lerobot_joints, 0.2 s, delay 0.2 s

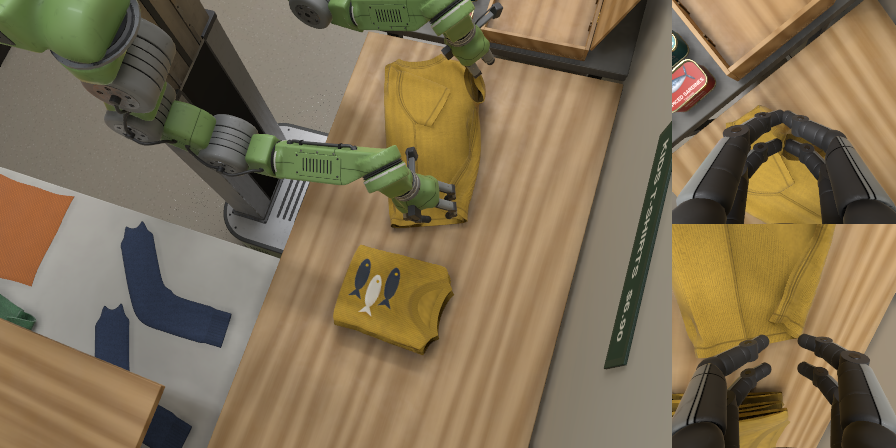R joints -5 -23 61 64 35 -96 14, 540 -135 881, 35 13 -93, 87 32 37, 31, tips 19 -24 147, 18 23 147, -18 24 147, -18 -24 146. L joints -8 -3 35 84 115 132 -86, 528 201 923, 20 24 -95, 77 -64 0, 0, tips 18 3 147, 18 -5 148, -18 -8 146, -18 8 145. Torso joints 770. Base. Camera 657 -511 2052, -25 23 -94, 93 33 -17
{"right_j1.pos": -4.7, "right_j2.pos": -23.1, "right_j3.pos": 60.6, "right_j4.pos": 63.8, "right_j5.pos": 34.8, "right_j6.pos": -96.1, "right_j7.pos": 13.6, "right_grip.pos": 25, "right_thumb_x.pos": 18.5, "right_thumb_y.pos": -23.7, "right_thumb_z.pos": 146.8, "right_index_x.pos": 18.4, "right_index_y.pos": 23.4, "right_index_z.pos": 146.5, "right_middle_x.pos": -18.4, "right_middle_y.pos": 23.7, "right_middle_z.pos": 146.5, "right_ring_x.pos": -18.4, "right_ring_y.pos": -23.7, "right_ring_z.pos": 146.5, "left_j1.pos": -8.2, "left_j2.pos": -3.5, "left_j3.pos": 35.2, "left_j4.pos": 83.6, "left_j5.pos": 115.3, "left_j6.pos": 132.5, "left_j7.pos": -85.9, "left_grip.pos": 0, "left_thumb_x.pos": 18.4, "left_thumb_y.pos": 3.4, "left_thumb_z.pos": 146.5, "left_index_x.pos": 18.4, "left_index_y.pos": -5.4, "left_index_z.pos": 148.2, "left_middle_x.pos": -18.4, "left_middle_y.pos": -7.8, "left_middle_z.pos": 145.6, "left_ring_x.pos": -18.4, "left_ring_y.pos": 7.6, "left_ring_z.pos": 145.3, "t1.pos": 770.5, "forward.pos": 0.0, "left.pos": 0.0, "turn_left.pos": 0.0}

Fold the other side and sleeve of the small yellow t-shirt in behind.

{"right_j1.pos": -4.7, "right_j2.pos": -23.0, "right_j3.pos": 60.6, "right_j4.pos": 63.8, "right_j5.pos": 34.8, "right_j6.pos": -96.1, "right_j7.pos": 13.6, "right_grip.pos": 24, "right_thumb_x.pos": 18.5, "right_thumb_y.pos": -23.8, "right_thumb_z.pos": 146.8, "right_index_x.pos": 18.4, "right_index_y.pos": 23.5, "right_index_z.pos": 146.5, "right_middle_x.pos": -18.4, "right_middle_y.pos": 23.8, "right_middle_z.pos": 146.5, "right_ring_x.pos": -18.4, "right_ring_y.pos": -23.8, "right_ring_z.pos": 146.4, "left_j1.pos": -10.3, "left_j2.pos": -9.1, "left_j3.pos": 37.5, "left_j4.pos": 87.8, "left_j5.pos": 113.0, "left_j6.pos": 135.3, "left_j7.pos": -86.3, "left_grip.pos": 0, "left_thumb_x.pos": 18.4, "left_thumb_y.pos": -26.4, "left_thumb_z.pos": 125.4, "left_index_x.pos": 18.4, "left_index_y.pos": 39.6, "left_index_z.pos": 112.3, "left_middle_x.pos": -18.4, "left_middle_y.pos": 32.4, "left_middle_z.pos": 116.7, "left_ring_x.pos": -18.4, "left_ring_y.pos": -31.7, "left_ring_z.pos": 117.4, "t1.pos": 770.5, "forward.pos": 0.1, "left.pos": -0.1, "turn_left.pos": 0.0}
